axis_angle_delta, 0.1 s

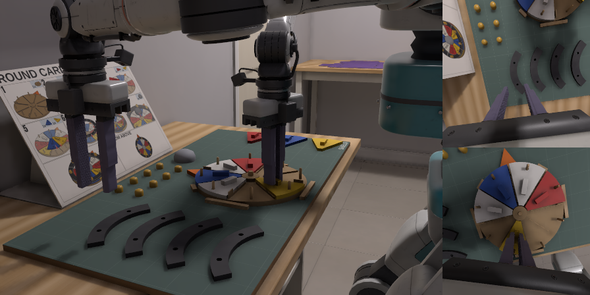R 327 88 44, -1 0 -100, -38 -92 0, 11. L 539 368 104, 0 0 -100, -100 0 0, 43. Base. Camera 66 874 359, 42 -86 -29, -90 -43 -2

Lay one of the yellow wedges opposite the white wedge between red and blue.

right position: 0.0 0.0 0.0; gripper: 2.3
left position: 0.0 0.0 0.0
base: 0.0 0.0 0.0
